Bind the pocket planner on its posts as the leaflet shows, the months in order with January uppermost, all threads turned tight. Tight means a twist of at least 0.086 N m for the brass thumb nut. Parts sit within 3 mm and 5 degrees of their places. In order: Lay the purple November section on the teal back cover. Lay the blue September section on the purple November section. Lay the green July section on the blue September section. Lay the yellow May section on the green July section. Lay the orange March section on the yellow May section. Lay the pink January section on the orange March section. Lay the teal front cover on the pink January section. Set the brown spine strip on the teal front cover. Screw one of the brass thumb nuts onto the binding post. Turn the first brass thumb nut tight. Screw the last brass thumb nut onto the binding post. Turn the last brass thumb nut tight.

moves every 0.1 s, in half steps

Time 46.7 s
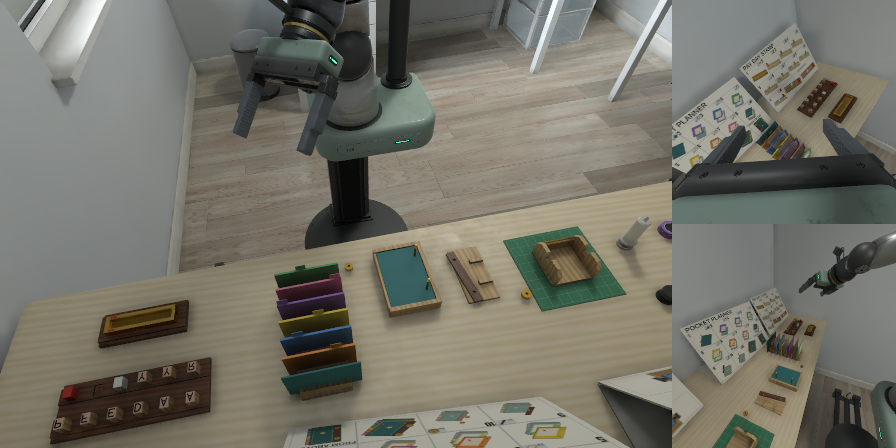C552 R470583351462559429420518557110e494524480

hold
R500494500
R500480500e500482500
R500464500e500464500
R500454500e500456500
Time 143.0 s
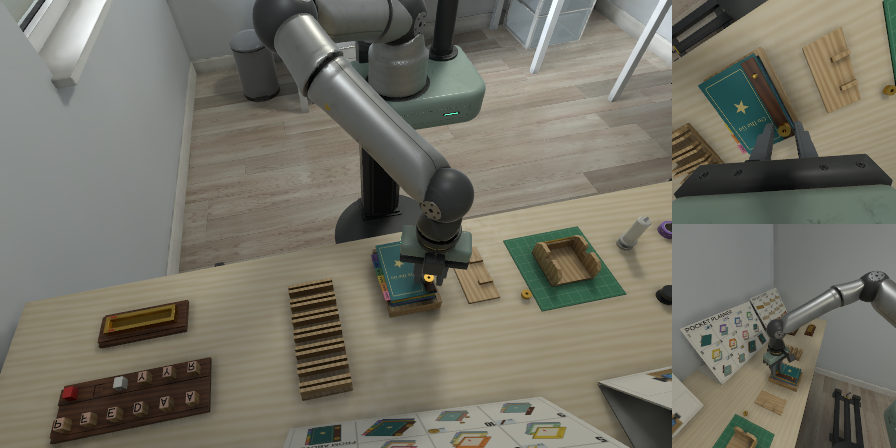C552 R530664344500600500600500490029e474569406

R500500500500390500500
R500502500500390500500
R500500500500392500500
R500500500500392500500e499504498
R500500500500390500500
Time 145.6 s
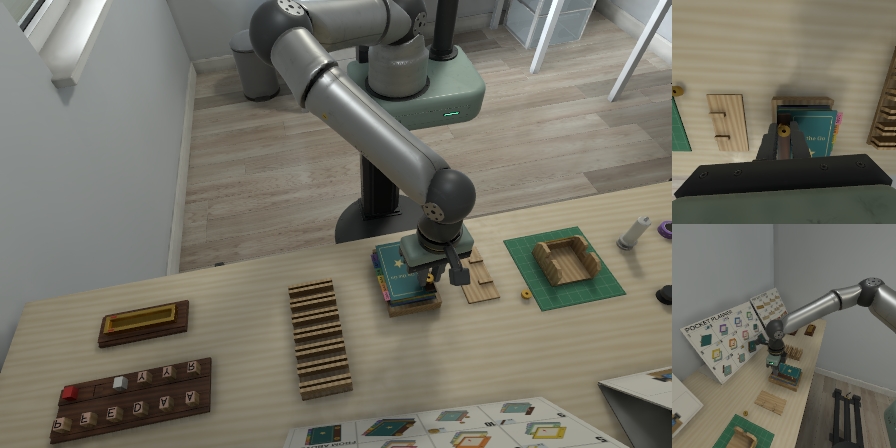C552 R530665345500600500403500474017e471574405

R500500500500546500500
R500500500500586500500
R500500500500604500500
R500500500500608500500
R498500501500610500500
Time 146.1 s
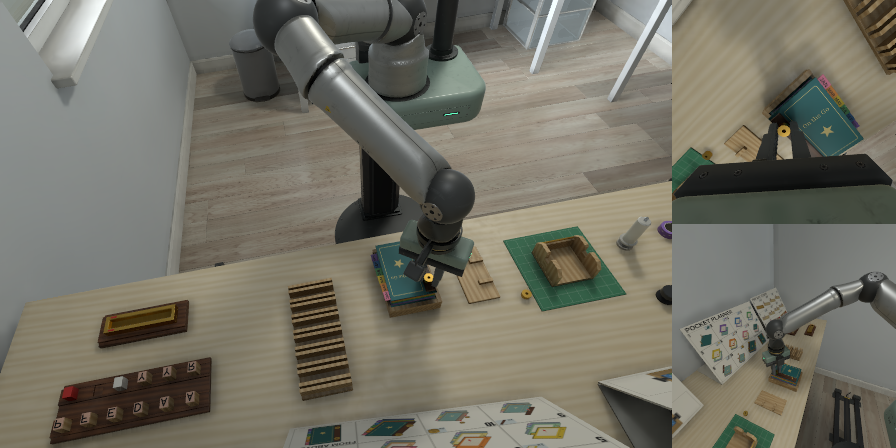C552 R530665345500600501417500555017e474569405

R498500501500608500500
R498500501501608502500
R498500501501608502500
R498500501501608502500e529466501
R498500501501608502500
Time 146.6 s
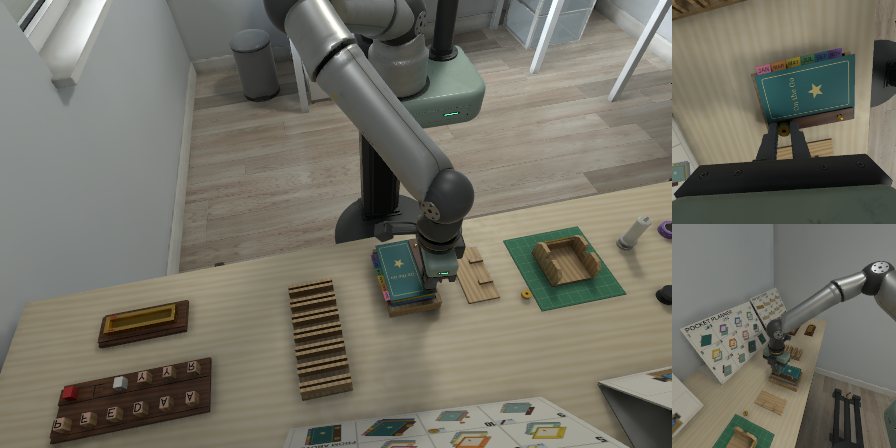C552 R530665344501600500494500600017e480562406

R498500501501608502500
R498500501500608500500e513486501
R498500501500608500500e506494499
R498500501500610500500e502498499
R498500501503608501500e499502498
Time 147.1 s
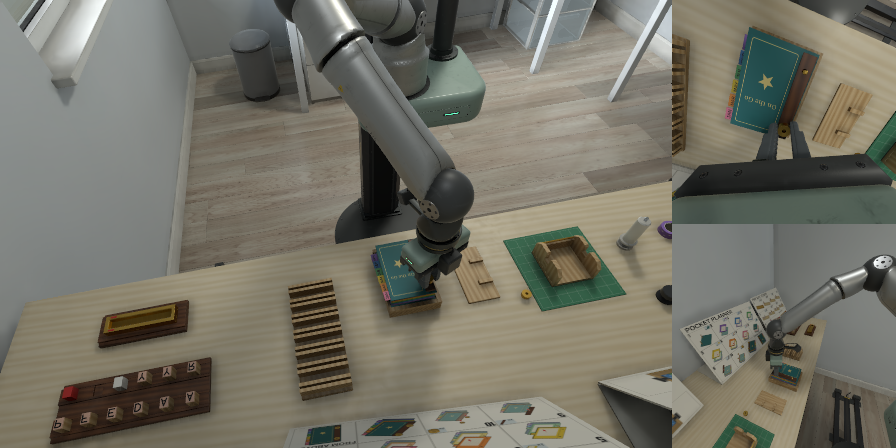C552 R530665344500600499588500547017e483558406

R498500501502608499500e502498499
R498500501500608500500e498500501
R498500501500608500500e500500500
R500500500500608500500e500500500
R501500502500608500500e498502501
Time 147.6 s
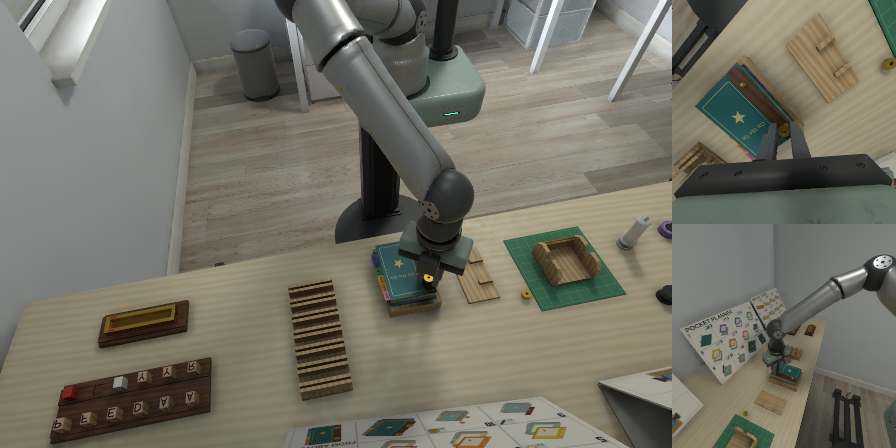C552 R530665344500600500586500449017e483558406

R500500500500608500500e503498501
R500500500500608500500e498502501
R500500500500608500500e500500500
R500500500500608500500e500500500
R500500500500610500500
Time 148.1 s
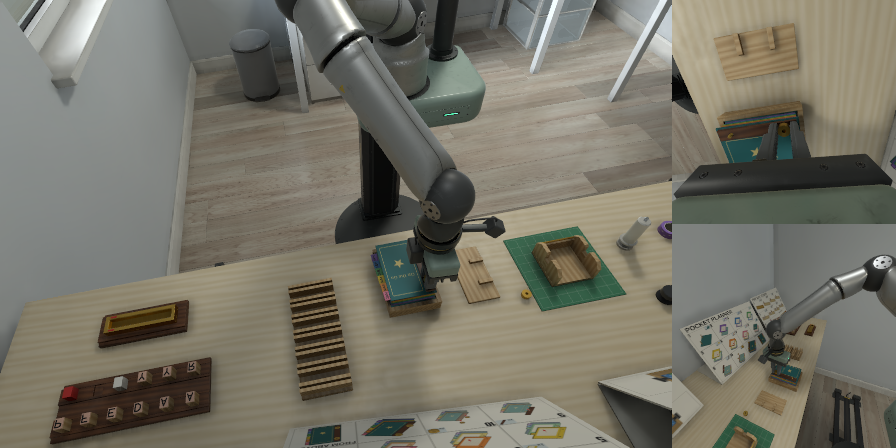C552 R530665344500600500511500401017e484558406

R500500500500602500500
R500500500500562500500
R500500500500520500500
R500500500500504500500
hold
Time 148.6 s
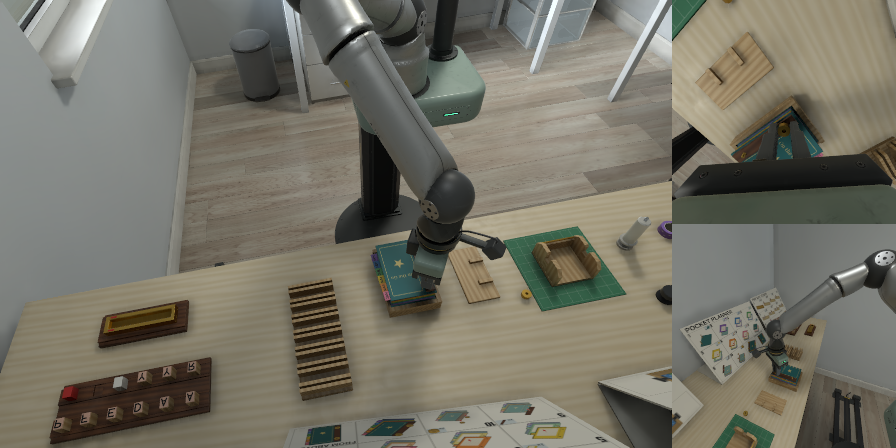C552 R530665344500600500462500407017e487555406

hold
R500500500500500500512
hold
hold
hold
R500500500500492500500
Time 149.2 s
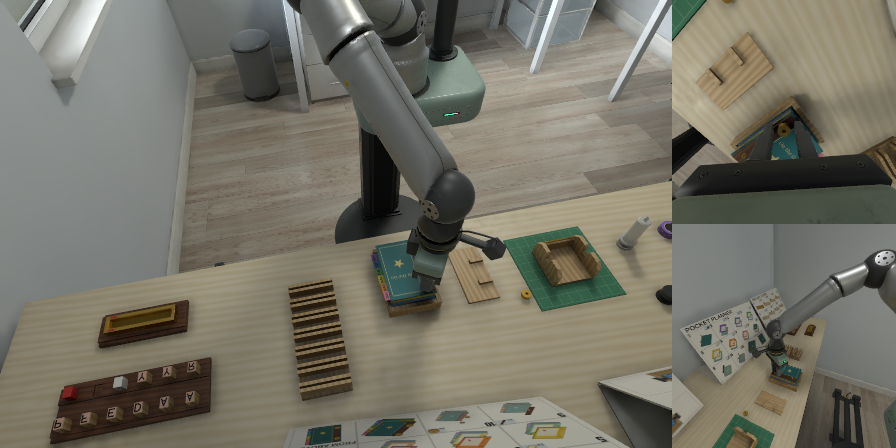C552 R530665344500600500462500407029e487555406

R500500500500454500500
R500500500500414500500
R500500500500396500500
R500500500500392500500
R500500500500390500500
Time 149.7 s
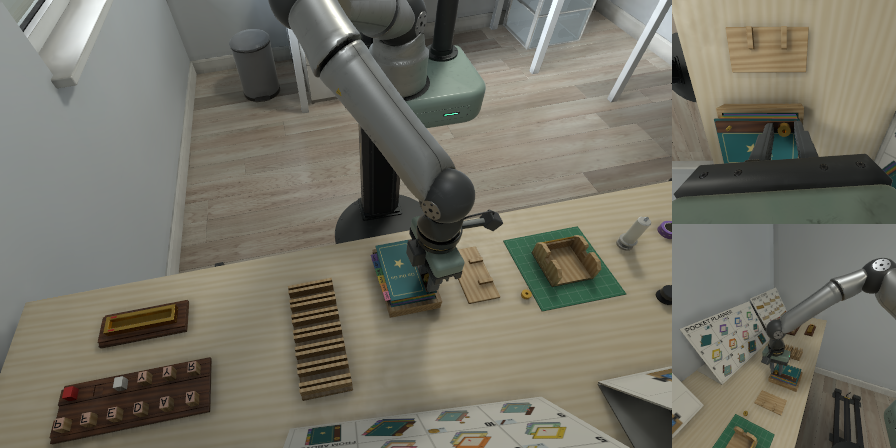C552 R530665344500600500536500407029e481560406

R500500500500392500500
R500500500500392500500
R498502501500392500500
R500502500500392500500
R500500500500392500500
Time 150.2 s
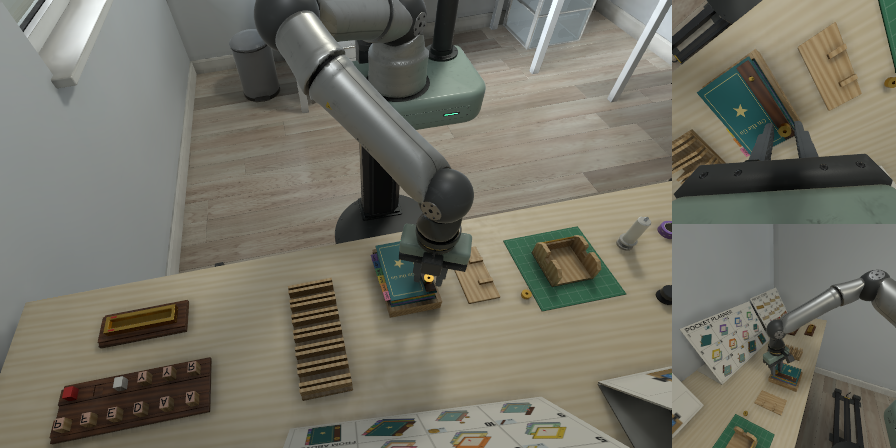C552 R530665344500600500598500483029e474568406

R500500500500392500500
R500500500500392500500
R500500500500392500500
R500500500500392500500e497504499
R500500500500392500500
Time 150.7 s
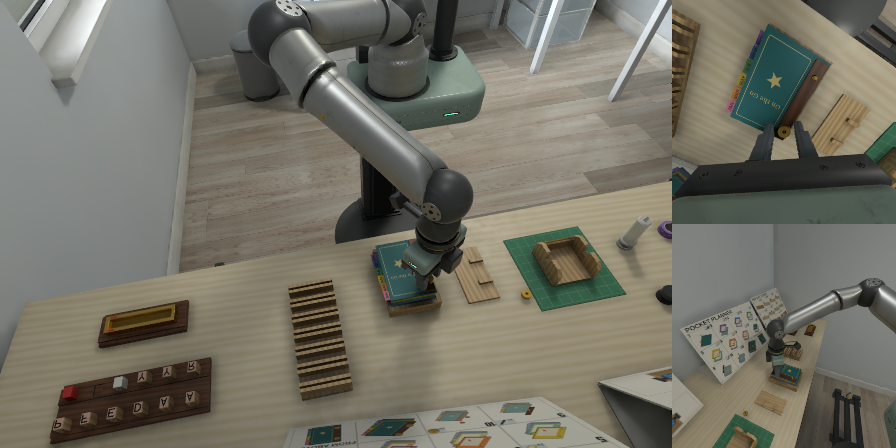C552 R529665345501600500565499576029e471574406

R502500499500394500500
R500502500500392500500e504494500
R500500500500392500500
R500498500500392500500e500502500
R497500499500392500500e503494501
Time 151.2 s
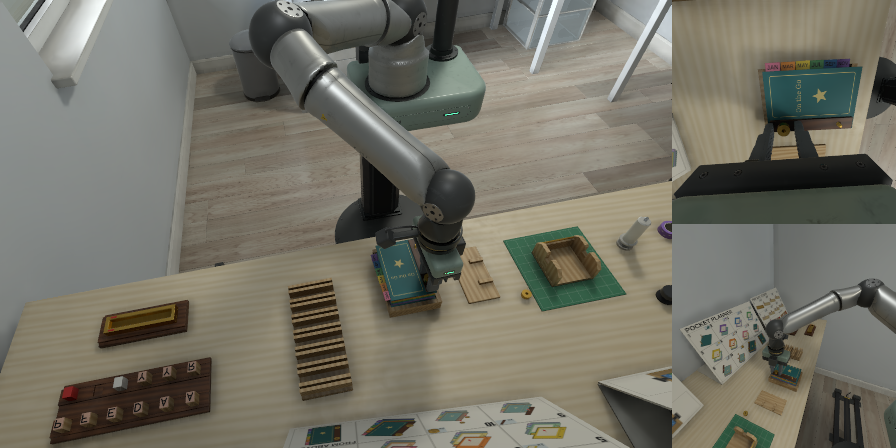C552 R530665344500600501469499595029e471575405

R500500500500392500500
R503500501500392500500e500498500
R498502501500392500500e503492501
R500500500500392500500
R500500500499392498500e498502501
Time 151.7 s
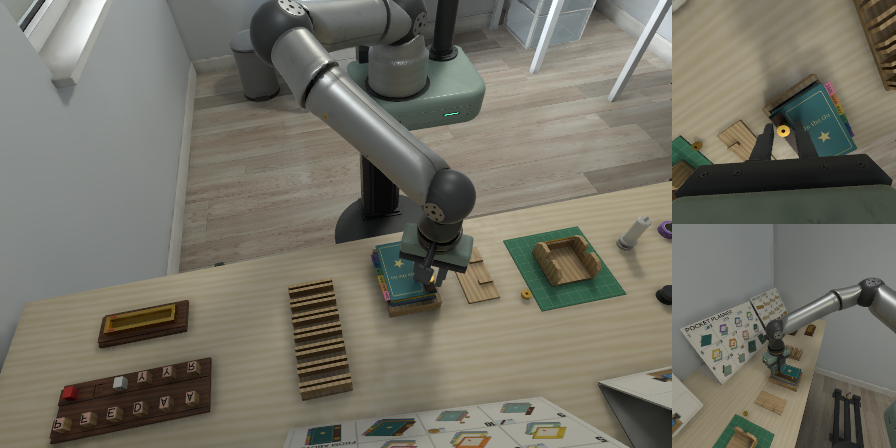C552 R530665345499600501403499523029e471574405

R500500500499400498500e503492501
R500500500500438500500
R499500498500478500500
hold
hold
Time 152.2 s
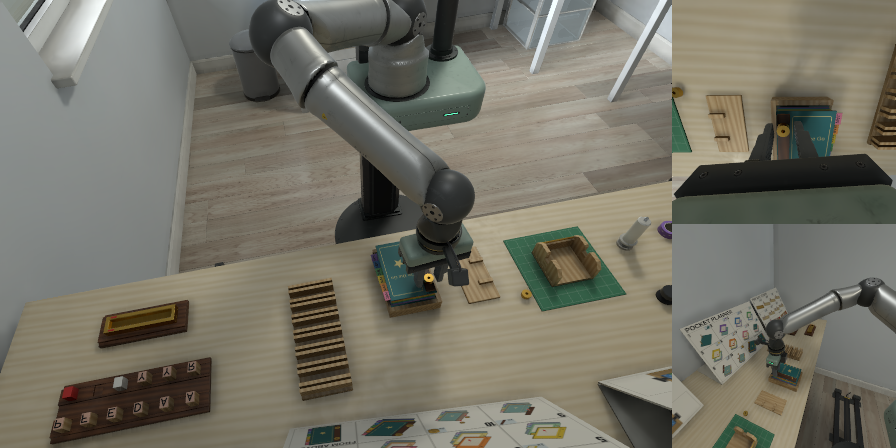C552 R530665344500600500403500474029e471574405

R500500500500500500471
hold
hold
hold
R500500500500508500500
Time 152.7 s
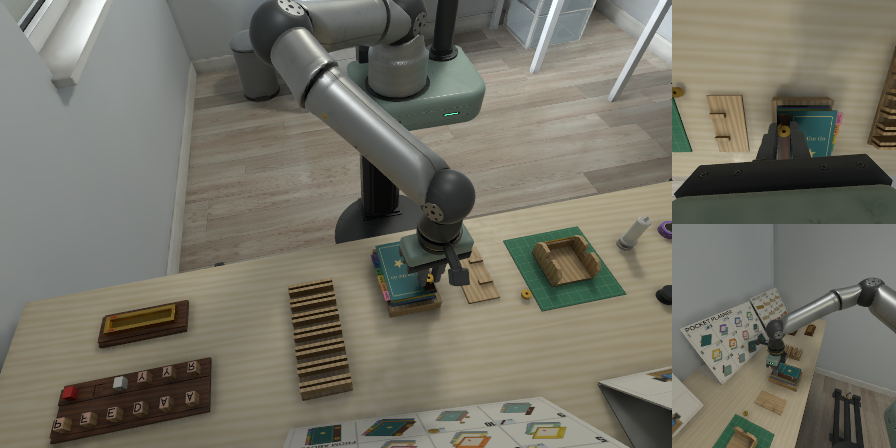C552 R530665344500600500403500474017e471574405

R500500500500546500500
R500500500500586500500
R498500501500604500500
R498500501500608500500
R498500501501610502500
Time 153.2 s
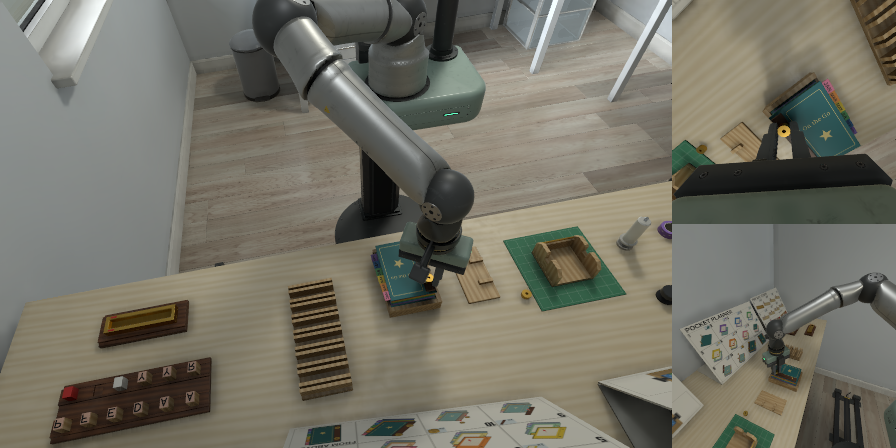C552 R530665344501600500412500547017e474569406

R500500500501608502500e525468498
R498500501501608502500
R498500501501608502500
R498500501500608500500
R498500501500608500500e529468501
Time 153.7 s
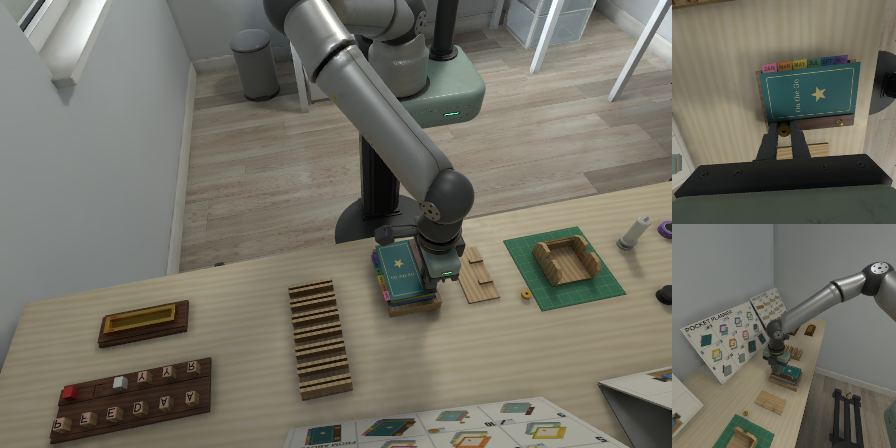C552 R530665344501600500495500600017e480561406

R498500501501608502500
R498500501501608502500e513488499
R498500501500608500500e497504499
R498500501500610500500e500500500
R500500500500610500500e500500500
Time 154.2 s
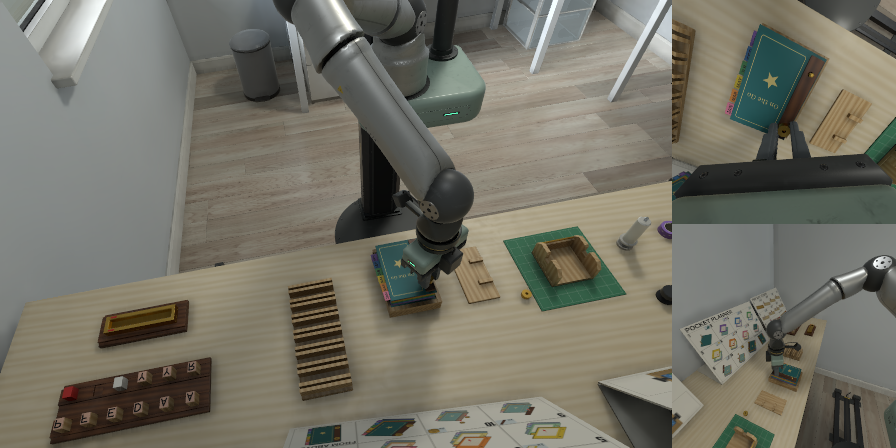C552 R530665344501600500577500564017e483558406

R500500500500608500500e502498499
R500500500500608500500e500500500
R500500500500608500500e498502501
R498500501500608500500e503498501
R498500501500608500500e498500501
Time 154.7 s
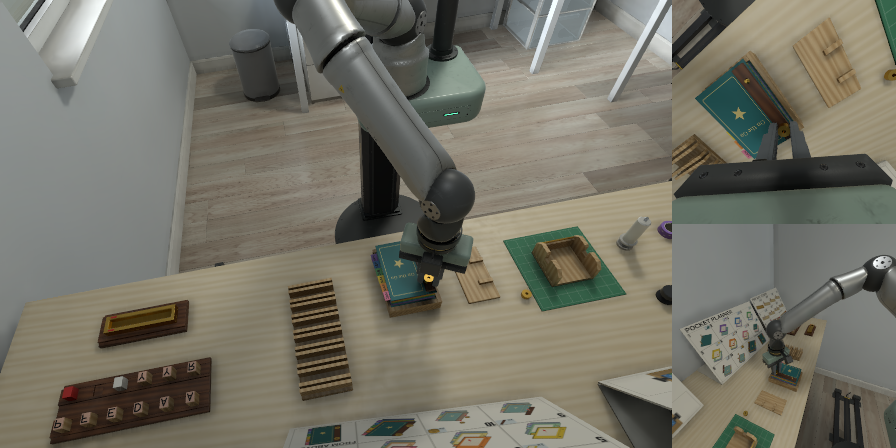C552 R530665344500600499590500457017e484558406

R500500500500608500500e500500500
R500500500500608500500e500500500
R500500500500610500500e498502501
R500500500499610498500e503496501
R500500500500608500500
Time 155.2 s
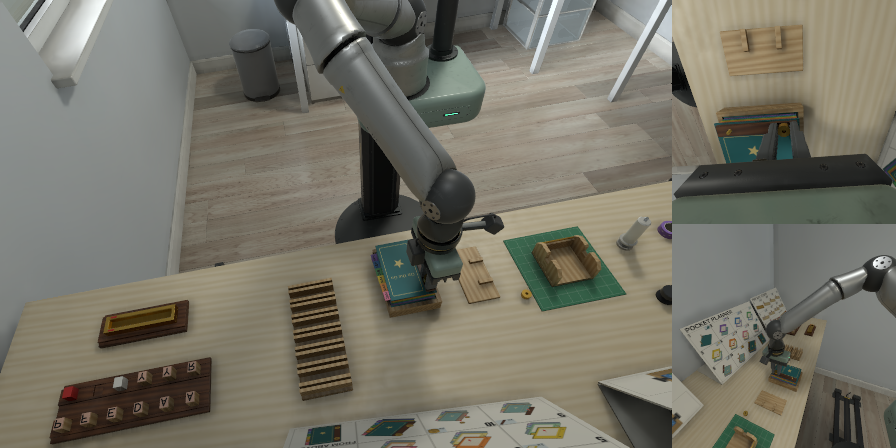C552 R530665344500600500519500402017e484558406

R500500500500600500500
R500500500500562500500
R500500500500522500500
hold
hold
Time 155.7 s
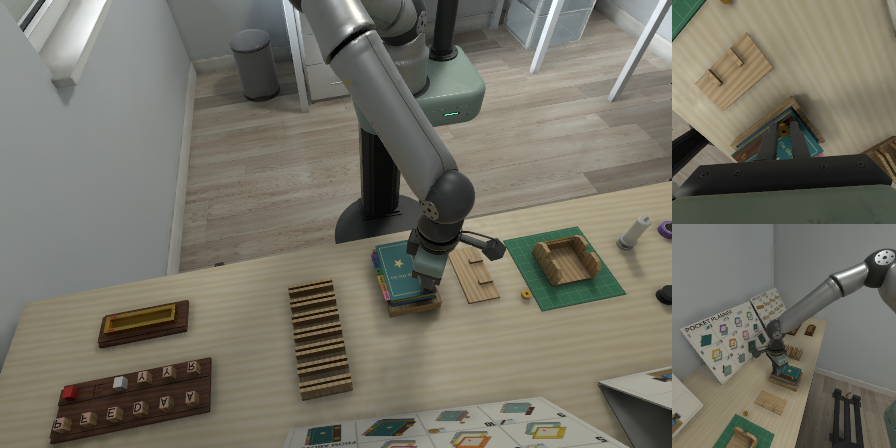C552 R530665344500600500461500408017e488554405

R500500500500498500512
hold
hold
hold
R498500501500494500500
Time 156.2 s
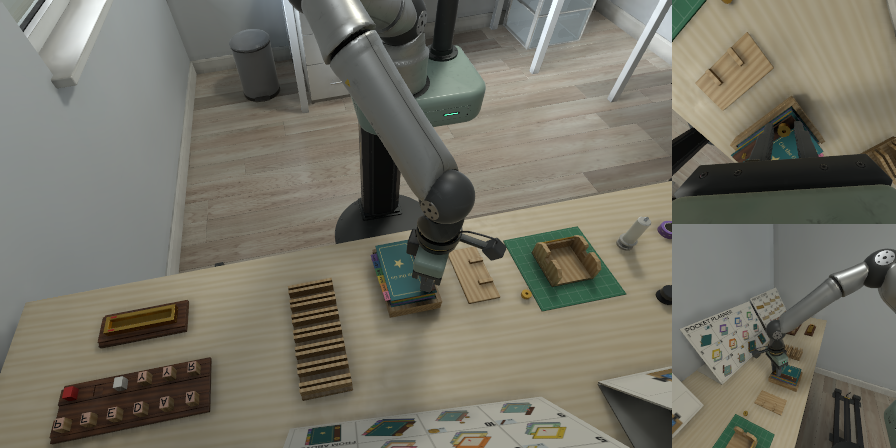C552 R530665344500600500462500408029e488554405

R498500501500454500500
R500500500500414500500
R500500500500396500500
R500500500500392500500
R502500499500392500500
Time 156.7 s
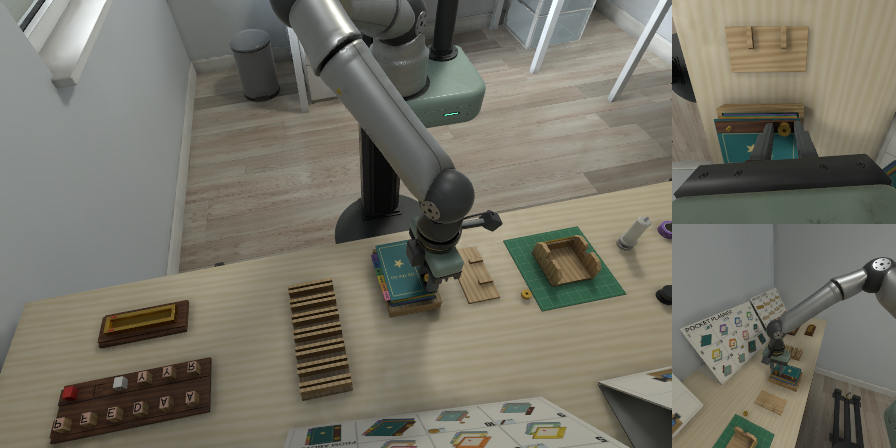C552 R530665345500600500535500406029e481560406

R502500499500392500500
R500500500500392500500
R498502501500392500500
R500500500500392500500
R500500500500392500500
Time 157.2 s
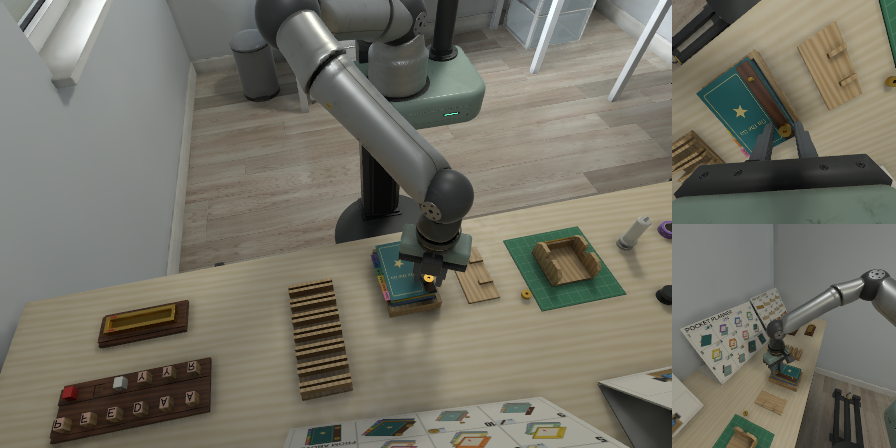C552 R530665344500600500598500482029e475568406

R500500500500392500500
R502500499500392500500
R500500500500392500500
R500502500500392500500e494510501
R500500500500392500500e502498499
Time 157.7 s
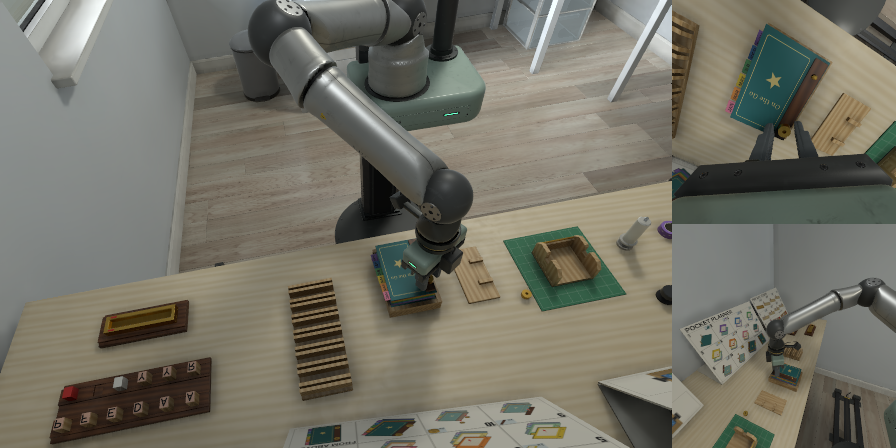C552 R530665345501600500574500568029e471574406

R502500499500392500500
R500500500500392500500e502498499
R498500501500390500500
R500500500500390500500
R500500500500392500500e504492500
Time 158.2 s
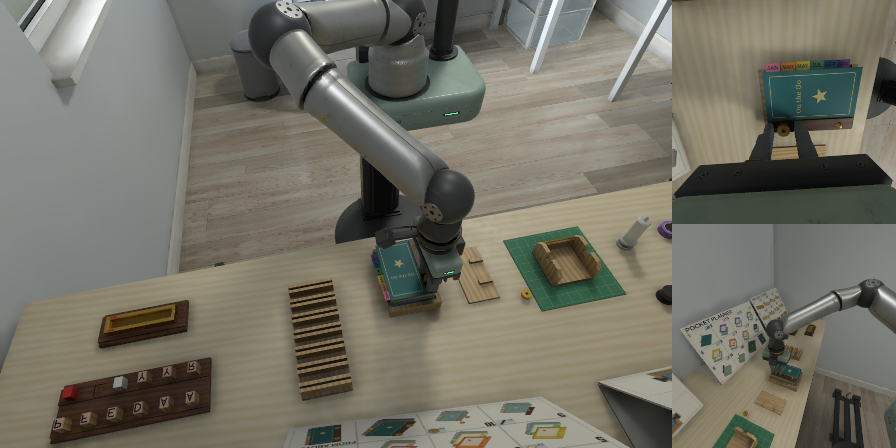C552 R530665345500600501469499595029e470576405

R500500500498392501500
R500498500500392500500e500500500
R497502499500394500500e503494501
R500500500500392500500
R501500502500392500500
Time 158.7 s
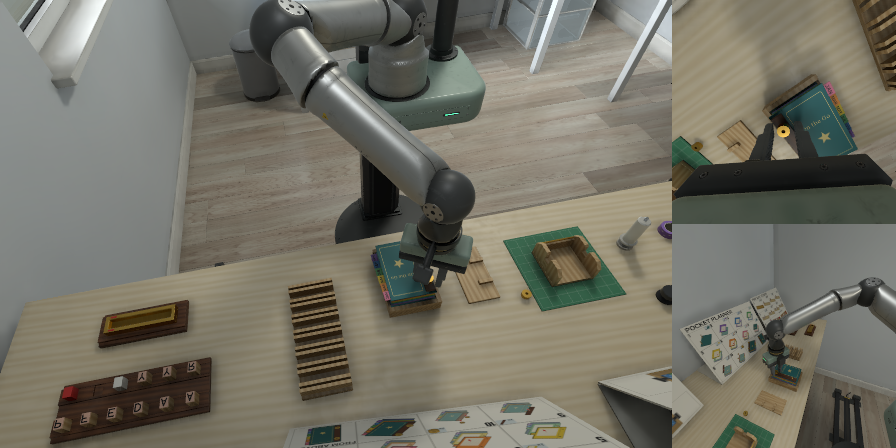C552 R530665345500600500403499523029e471574405

R499500498500400500500
R502500499500438500500
R500500500500478500500
hold
hold
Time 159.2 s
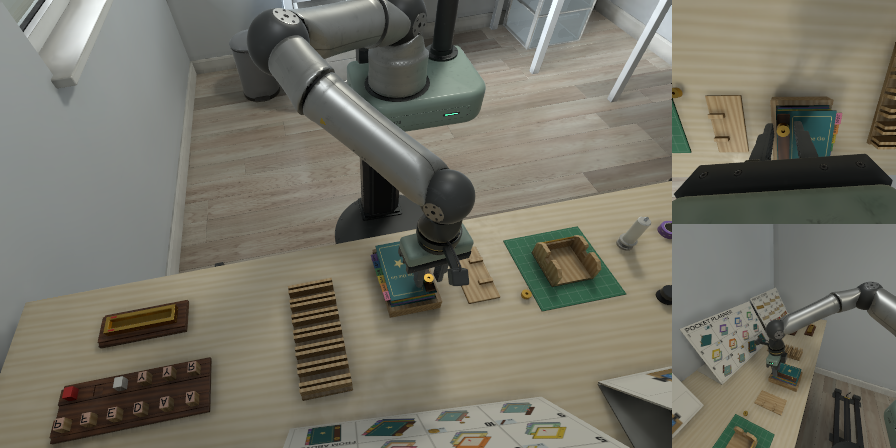C552 R529665344499600500403499475029e470577405

R500500500500500500492
hold
hold
R500500500500502500492
hold
